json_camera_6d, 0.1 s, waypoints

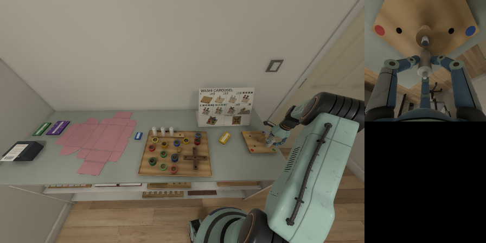R 592 133 811, 1 68 73, 96 -21 19, 26, tips 0 -21 146, 17 11 146, -19 11 147. Base. Head -8 48. Camera 766, 0 -67 -74
{"arm": {"position": [0.592, 0.133, 0.811], "rotation": [-0.282, -0.703, 0.653, 0.959, -0.211, 0.187], "gripper": 0.026, "thumb": [0.000, -0.021, 0.146], "index": [0.017, 0.011, 0.146], "middle": [-0.019, 0.011, 0.147]}, "base": [0.000, 0.000, 0.000], "head": [-0.132, 0.832]}

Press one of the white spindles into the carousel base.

{"arm": {"position": [0.581, 0.098, 0.775], "rotation": [-0.282, -0.703, 0.653, 0.959, -0.212, 0.187], "gripper": 0.042, "thumb": [0.000, -0.028, 0.146], "index": [0.024, 0.015, 0.146], "middle": [-0.025, 0.014, 0.146]}, "base": [0.000, 0.000, 0.000], "head": [-0.120, 0.832]}
